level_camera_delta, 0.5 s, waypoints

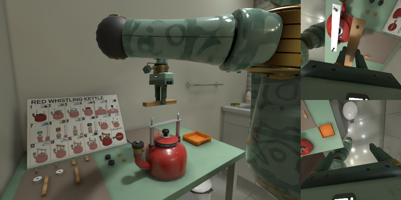R 499 -66 826, -2 100 2, 84 0 54, 110. L 45 85 590, 1 100 -2, -56 2 83, 27. Base. Camera 345, 0 13 99, 100 0 0

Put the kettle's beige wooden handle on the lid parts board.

R500500499500500500500 L484585578501502501496 B500500500
